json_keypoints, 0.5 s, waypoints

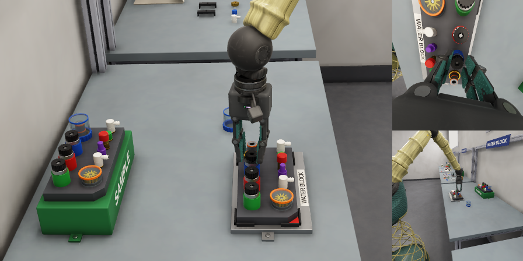R 772 -75 954, 0 0 -100, 80 -60 0, 30. Camera 1275 919 1684, -31 -80 -52, -92 39 -5
{"arm": {"points": [772.1, -75.1, 1074.4, 752.3, -59.8, 954.4, 792.3, -89.4, 954.4]}}

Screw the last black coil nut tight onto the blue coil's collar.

{"arm": {"points": [772.0, -73.8, 1074.5, 749.7, -84.2, 954.5, 794.0, -61.9, 954.6]}}
